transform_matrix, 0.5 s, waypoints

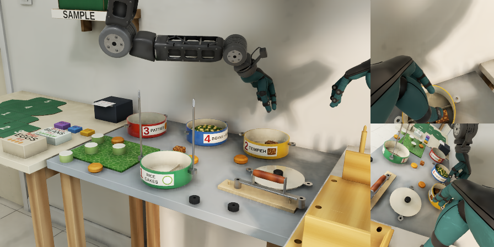R 299 -259 1002, 0 0 -100, 0 100 0, 96, tips 15 -12 123, 21 106 124, 4 106 125, -13 107 122. L 369 30 926, -2 -42 -91, -97 -20 11, 17, tips 15 -24 125, 15 -69 125, 6 -43 74, -10 -40 66. Base. Camera -697 -626 1294, 68 66 -33, 70 -72 0
right matrix: -1.000 -0.005 0.002 0.299 -0.005 1.000 -0.002 -0.259 -0.002 -0.002 -1.000 1.002; gripper: 0.096; thumb: 0.015 -0.012 0.123; index: 0.021 0.106 0.124; middle: 0.004 0.106 0.125; ring: -0.013 0.107 0.122
left matrix: 0.231 -0.973 -0.016 0.369 -0.886 -0.204 -0.417 0.030 0.402 0.110 -0.909 0.926; gripper: 0.017; thumb: 0.015 -0.024 0.125; index: 0.015 -0.069 0.125; middle: 0.006 -0.043 0.074; ring: -0.010 -0.040 0.066
base: 0.000 0.000 0.000

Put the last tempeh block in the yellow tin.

left matrix: 0.253 -0.963 -0.098 0.265 -0.966 -0.245 -0.088 0.096 0.061 0.117 -0.991 0.853; thumb: 0.015 -0.025 0.125
